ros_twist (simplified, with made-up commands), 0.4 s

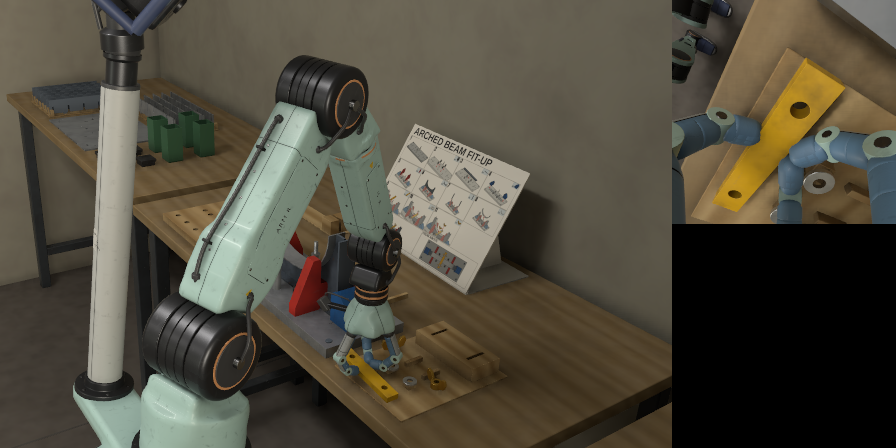R 364 135 875, -1 1 -100, 100 1 -1, 18, tips 0 -25 133, 5 11 128, -8 11 127. Base. Camera -413 -840 1706, 53 75 -40, 82 -57 4

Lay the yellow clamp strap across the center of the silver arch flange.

twist: {linear: {x: 0.000, y: 0.000, z: 0.056}, angular: {x: 0.00, y: 0.00, z: 0.00}}
gripper: {position: 0.003}
thumb: {thumb_x: 0.000, thumb_y: 0.002, thumb_z: -0.003}
index: {index_x: 0.002, index_y: -0.003, index_z: 0.000}
middle: {middle_x: -0.002, middle_y: -0.002, middle_z: -0.003}
cmd_vel: {linear: {x: 0.000, y: 0.000}, angular: {z: 0.000}}
